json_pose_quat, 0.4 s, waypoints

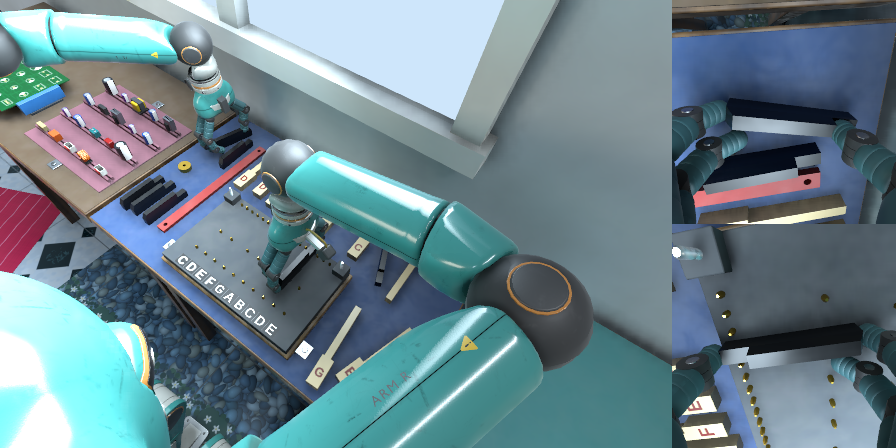R 428 -61 48, 1 -1 -100, -99 11 -1, 87, tips 0 -52 146, 12 60 146, -12 43 147. L 594 278 25, 14 -3 -99, 98 -11 14, 67, tips 0 43 145, 12 -47 147, -12 -35 146. Base. Camera 188 -275 619, 50 29 -82, 59 -81 7
{"right": {"position": [0.428, -0.061, 0.048], "rotation": [0.002, -0.667, 0.745, -0.007], "gripper": 0.087, "thumb": [0.000, -0.052, 0.146], "index": [0.012, 0.060, 0.146], "middle": [-0.012, 0.043, 0.147]}, "left": {"position": [0.594, 0.278, 0.025], "rotation": [0.055, 0.745, 0.664, 0.042], "gripper": 0.067, "thumb": [0.000, 0.043, 0.145], "index": [0.012, -0.047, 0.147], "middle": [-0.012, -0.035, 0.146]}, "base": [0.000, 0.000, 0.000]}

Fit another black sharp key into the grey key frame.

{"right": {"thumb": [0.000, -0.053, 0.145], "middle": [-0.012, 0.044, 0.147]}, "left": {"position": [0.595, 0.278, 0.032], "rotation": [0.054, 0.745, 0.664, 0.041], "gripper": 0.050, "thumb": [0.000, 0.029, 0.145], "index": [0.012, -0.030, 0.146], "middle": [-0.012, -0.031, 0.146]}}
